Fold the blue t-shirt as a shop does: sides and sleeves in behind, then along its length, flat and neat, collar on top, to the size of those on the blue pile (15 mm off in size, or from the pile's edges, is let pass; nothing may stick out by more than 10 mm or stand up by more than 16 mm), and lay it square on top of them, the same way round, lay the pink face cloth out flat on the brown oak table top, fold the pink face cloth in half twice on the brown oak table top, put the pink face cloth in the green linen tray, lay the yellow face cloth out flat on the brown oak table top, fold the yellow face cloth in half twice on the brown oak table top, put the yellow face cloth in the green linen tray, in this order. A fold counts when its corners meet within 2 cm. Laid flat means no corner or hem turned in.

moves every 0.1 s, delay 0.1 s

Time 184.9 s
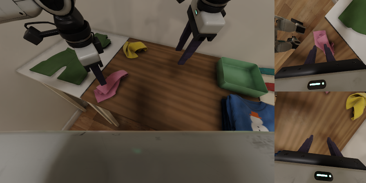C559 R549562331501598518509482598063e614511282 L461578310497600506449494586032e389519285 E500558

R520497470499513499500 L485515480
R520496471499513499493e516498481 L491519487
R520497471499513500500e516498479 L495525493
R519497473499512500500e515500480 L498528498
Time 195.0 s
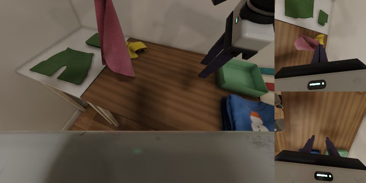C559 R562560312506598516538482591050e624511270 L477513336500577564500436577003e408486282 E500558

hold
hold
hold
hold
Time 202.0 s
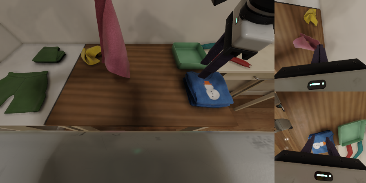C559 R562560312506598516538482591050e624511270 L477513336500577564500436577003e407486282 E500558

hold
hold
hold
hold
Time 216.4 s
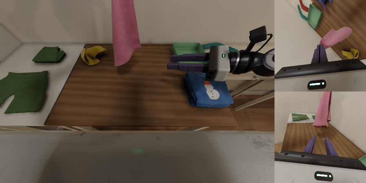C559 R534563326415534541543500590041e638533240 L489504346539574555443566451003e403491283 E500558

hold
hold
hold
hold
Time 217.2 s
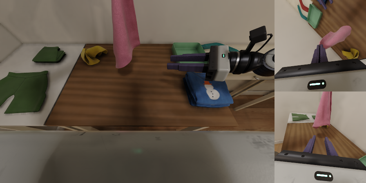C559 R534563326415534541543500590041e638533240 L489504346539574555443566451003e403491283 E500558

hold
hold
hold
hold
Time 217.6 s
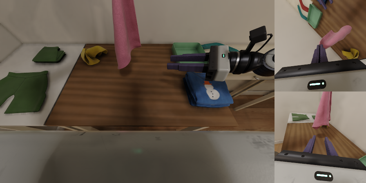C559 R534563326415534541543500590041e638533240 L489504346539574555443566451003e403491283 E500558

hold
hold
hold
hold
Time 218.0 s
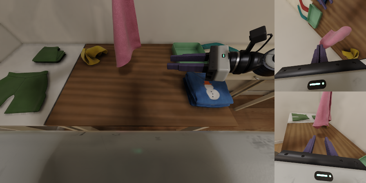C559 R534563326415534541543500590041e638533240 L489504346539574555443566451003e403491283 E500558

hold
hold
hold
hold
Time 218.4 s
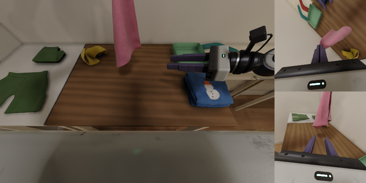C559 R534563326415534541543500590041e638533240 L489504346539574555443566451003e403491283 E500558

hold
hold
hold
hold
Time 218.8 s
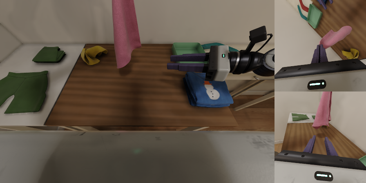C559 R534563326415534541543500590041e638533240 L489504346539574555443566451003e403491283 E500558

hold
hold
hold
hold
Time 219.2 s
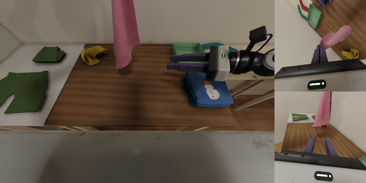C559 R534563326415534541543500590041e638533240 L489504346539574555443566451003e403491283 E500558

hold
hold
hold
hold
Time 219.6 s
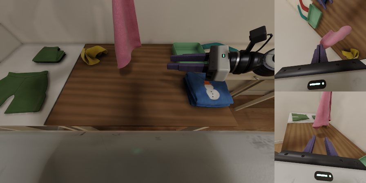C559 R534563326415534541543500590041e638533240 L489504346539574555443566451003e403491283 E500558

hold
hold
hold
hold
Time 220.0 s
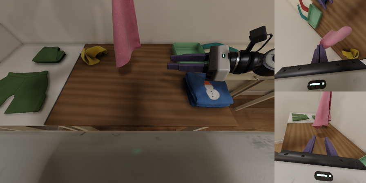C559 R534563326415534541543500590041e638533240 L489504346539574555443566451003e403491283 E500558

hold
hold
hold
hold
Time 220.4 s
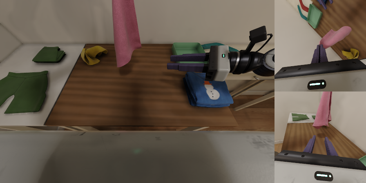C559 R534563326415534541543500590041e638533240 L489504346539574555443566451003e403491283 E500558

hold
hold
hold
hold
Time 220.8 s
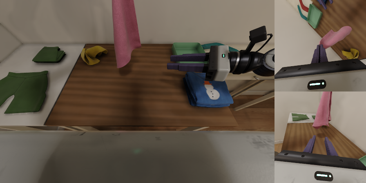C559 R534563326415534541543500590041e638533240 L489504346539574555443566451003e403491283 E500558

hold
hold
hold
hold
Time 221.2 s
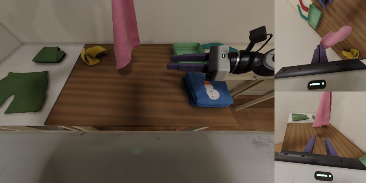C559 R534563326415534541543500590041e638533240 L489504346539574555443566451003e403491283 E500558

hold
hold
hold
hold
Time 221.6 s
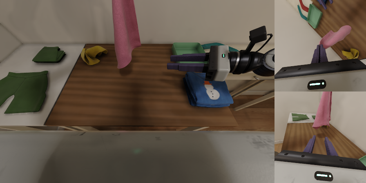C559 R534563326415534541543500590041e638533240 L489504346539574555443566451003e403491283 E500558

hold
hold
hold
hold
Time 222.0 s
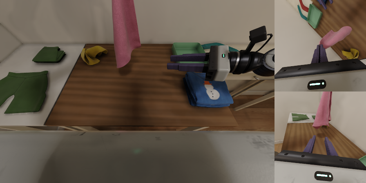C559 R534563326415534541543500590041e638533240 L489504346539574555443566451003e403491283 E500558

hold
hold
hold
hold
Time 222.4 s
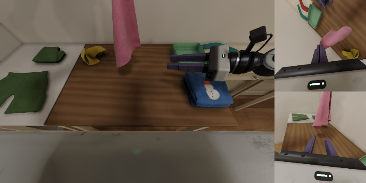C559 R534563326415534541543500590041e638533240 L489504346539574555443566451003e403491283 E500558

hold
hold
hold
hold
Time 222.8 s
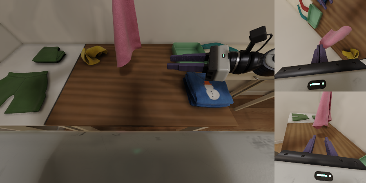C559 R534563326415534541543500590041e638533240 L489504346539574555443566451003e403491283 E500558

hold
hold
hold
hold
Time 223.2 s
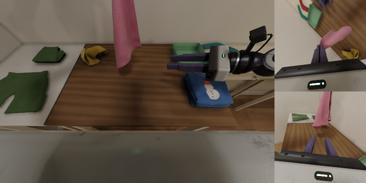C559 R534563326415534541543500590041e638533240 L489504346539574555443566451003e403491283 E500558

hold
hold
hold
hold
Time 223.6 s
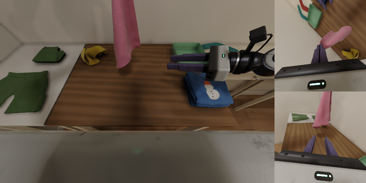C559 R534563326415534541543500590041e638533240 L489504346539574555443566451003e403491283 E500558

hold
hold
hold
hold
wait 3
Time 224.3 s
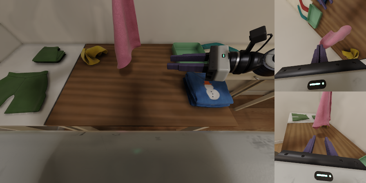C559 R534563326415534541543500590041e638533240 L489504346539574555443566451003e403491283 E500558

hold
hold
hold
hold
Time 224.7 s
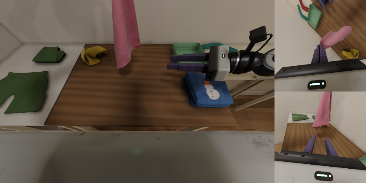C559 R534563326415534541543500590041e638533240 L489504346539574555443566451003e403491283 E500558

hold
hold
hold
hold
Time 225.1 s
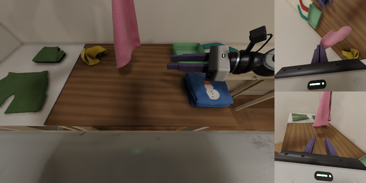C559 R534563326415534541543500590041e638533240 L489504346539574555443566451003e403491283 E500558

hold
hold
hold
R497499505500497501500
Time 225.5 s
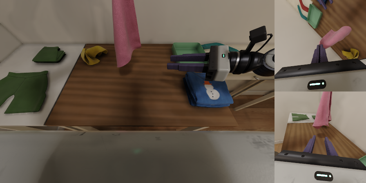C559 R534563326415534541543500590041e638533240 L489504346539574555443566451003e403491283 E500558

R493498511500495502500
R490499515500493502500
R488498517501492502500e493503529
R487497519501492503500
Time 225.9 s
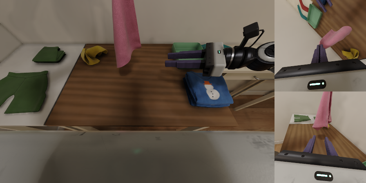C559 R531563330412532535537501593041e637534247 L489504346539574555443566451003e403491283 E500558

R487496520501491503500
R486497521501490503500e485514533
R485497521501491503500e481519534
R486497521501491503500e479521532
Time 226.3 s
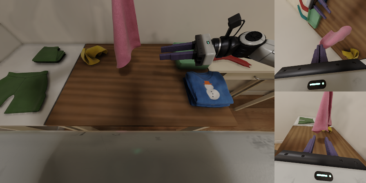C559 R525561340406527520521501598041e629540266 L489504346539574555443566451003e403491283 E500558

R487497521501491503500e476519532
R487497520500492503500e475517529
R487497518500493503500e475515526
R489498515501494503500e476513523
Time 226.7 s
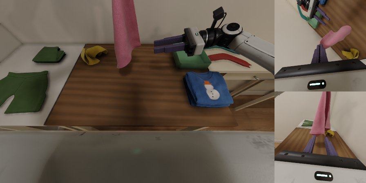C559 R519560348403523508509501600041e621547276 L489504346539574555443566451003e403491283 E500558

R492499512501495502500e479511518
R496499507e488507509
Re497502502
R500500500500500500500
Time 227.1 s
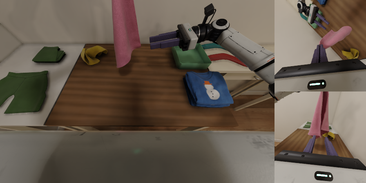C559 R516559353402520501501500600041e612551284 L489504346539574555443566451003e403491283 E500558

hold
hold
hold
hold
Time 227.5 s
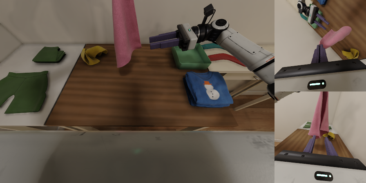C559 R516559353402520501501500600041e612551284 L489505346539574555443566451003e403491283 E500558

hold
hold
hold
hold
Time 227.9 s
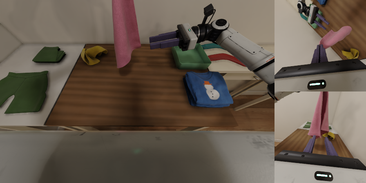C559 R516559353402520501501500600041e612551284 L489505346539574555443566451003e403491283 E500558

hold
hold
hold
hold
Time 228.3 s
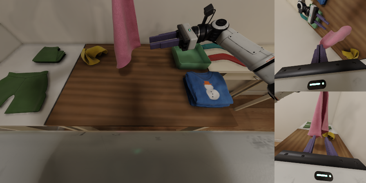C559 R516559353402520501501500600041e612551284 L489505346539574555443566451003e403491283 E500558

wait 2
R496501500
R491502500500500500497
R487503500e493509503
R486504501e490513504
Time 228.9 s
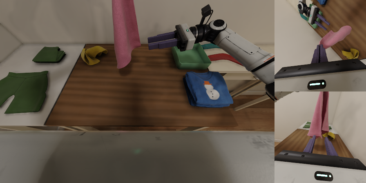C559 R512560353402520501501500600041e610553285 L489504346539574555443566451003e403491283 E500558

R485504501
R484504500
R484504500
R485504501
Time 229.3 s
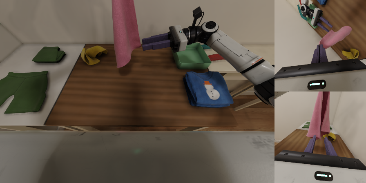C559 R506562353402520501501500600038e607556286 L489504346539574555443566451003e403491283 E500558

R488504501
R490503500
hold
hold
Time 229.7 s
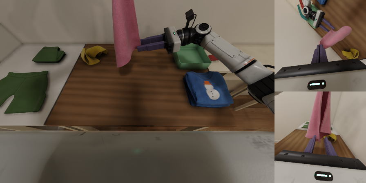C559 R501563354402520501501500600038e604557288 L489504346539574555443566451003e403491283 E500558

R500500500
hold
hold
hold
hold
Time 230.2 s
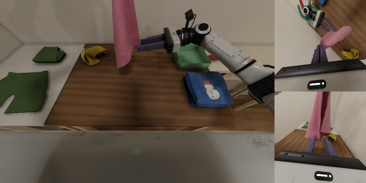C559 R501563354402520501501500600038e604557288 L489504346539574555443566451003e403491283 E500558

hold
hold
hold
hold
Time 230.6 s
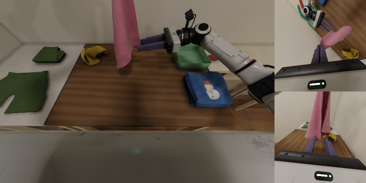C559 R501563354402520501501500600038e604557288 L489504346539574555443566451003e403491283 E500558

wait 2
R500500501500500500495
R501500502500500500492
R501499503
R501499503
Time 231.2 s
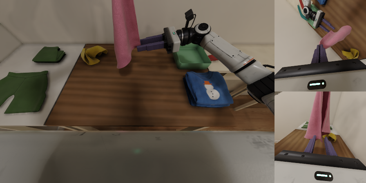C559 R501563354402520501501500600038e604557288 L489504346539574555443566451003e403491283 E500558

R501500502
hold
hold
R500500500500500500493
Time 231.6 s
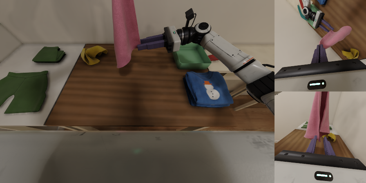C559 R502563355402520501501500600030e603557288 L489504346539574555443566451003e403491283 E500558

hold
R500500500500500500492
hold
R500500500500500500493
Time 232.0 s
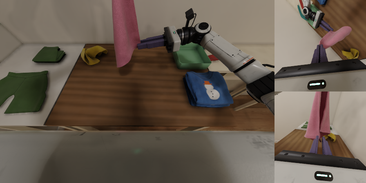C559 R502563355402520501501500600015e603557288 L489504346539574555443566451003e403491283 E500558

hold
R500500500500500500503
hold
R500500500500500500495
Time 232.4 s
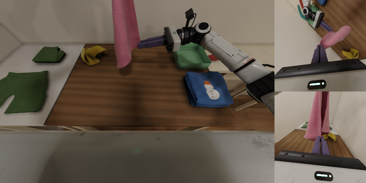C559 R502563355402520501501500600006e603557288 L489504346539574555443566451003e403491283 E500558

hold
hold
hold
hold
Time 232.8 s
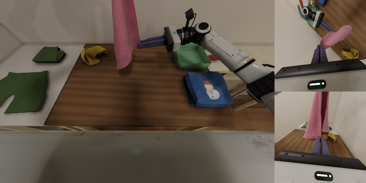C559 R502563355402520501501500600003e603557288 L489504346539574555443566451003e403491283 E500558

hold
hold
hold
hold
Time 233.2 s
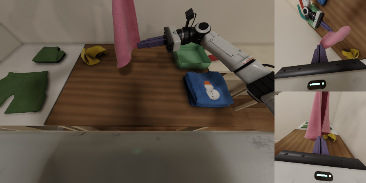C559 R502563355402520501501500600003e603557288 L489504346539574555443566451003e403491283 E500558

hold
hold
hold
hold
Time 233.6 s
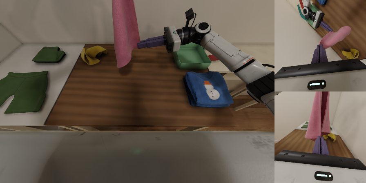C559 R502563355402520501501500600003e603557288 L489504346539574555443566451003e403491283 E500558

hold
hold
hold
hold
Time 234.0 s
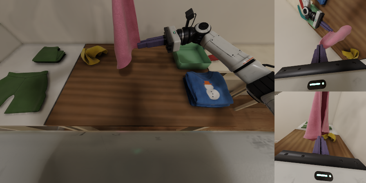C559 R502563355402520501501500600003e603557288 L489504346539574555443566451003e403491283 E500558

hold
hold
hold
hold
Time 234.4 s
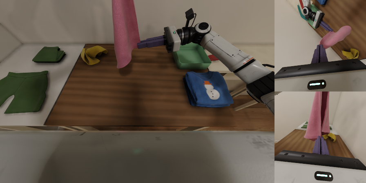C559 R502563355402520501501500600003e603557288 L489504346539574555443566451003e403491283 E500558

hold
hold
hold
hold
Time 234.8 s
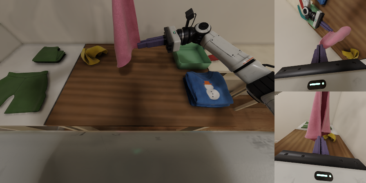C559 R502563355402520501501500600003e603557288 L489504346539574555443566451003e403491283 E500558

R503499501501501497500 L497501502498499498500
R507497502502502494500 L494502504497499496500
R509496503502502492500 L493502504497499494500
R509496504503502491500 L492503505497499494500
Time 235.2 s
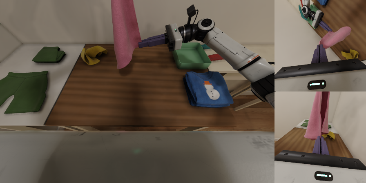C559 R504562355403526503503498600003e605555288 L487505347541574553446567448003e402493283 E500558

R509495505503502490500 L492504505496498494500
R510495505503502490500 L492504506496498493500
R511494504503503490500 L492504506496498493500
R511494504503503489500e506479500 L491504506495498493500
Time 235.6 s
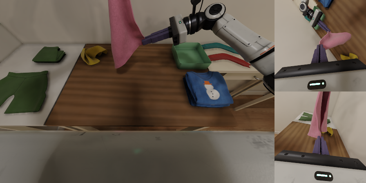C559 R509559358409541508506493600003e608546289 L484507350548572550456569443003e397498283 E500558

R510493504504503488500e504475502 L492505506495498492500
R510492505504503488500 L491506508495498492500
R511492505504503488500 L491507507495498492500
R511492505503503488500 L492507507495498492500
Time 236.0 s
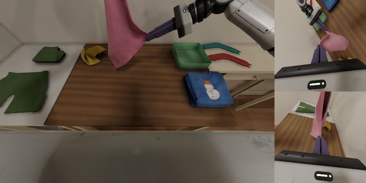C559 R513556359417554514508487599003e609538289 L480509353554570546464569437003e394502283 E500558

R510490505504503487500 L492508508495498491500
R510490505504503487500 L492508508495498491500
R510490505504503487500 L492508508495498491500
R510490505504503487500 L493508508495498492500e492509496
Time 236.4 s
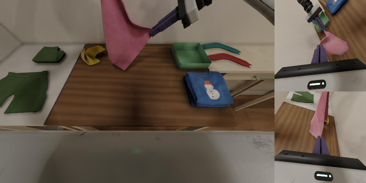C559 R518552362432570522509478597003e608527290 L476513356563565542477567430003e390509282 E500558

R509489505504504487500 L493509508495498492500
R508489504504504487500 L493509508495498491500
R508488504504503487500 L494510508495498491500
R508488505504503487500 L495510508495498491500
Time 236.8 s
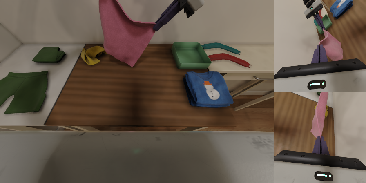C559 R521548364446579529510471595003e606520291 L473517360569560539486564425003e388512281 E500558

R508488505504503487500 L495510508494497491500
R507489505503503487500e486477502 L495510508494497492500
R506489505503503488500 L496510508495498492500
R505488504504503488500 L496510508496498492500
